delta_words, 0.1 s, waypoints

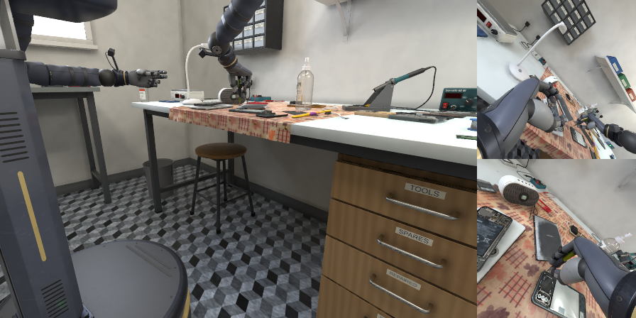R 3 36 1004, 9 98 16, 60 -18 78, 4, tips 15 37 124, 24 55 126, 6 56 125, -10 43 56, -22 41 51. L -337 -48 1104, 95 0 -33, -33 0 -95, 35, tips 15 -22 124, 24 -72 125, 6 -72 125, -10 -40 66, -22 -39 59. Base. Camera 856, 0 29 96, 100 0 0

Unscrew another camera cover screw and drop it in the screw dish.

R left 1 away 2 cw 14 close 4t501509497i499495498m500494497r500500500l500500500 L right 0 close 1t500499500i500500500m500500500r500500500l500500499 B500500501
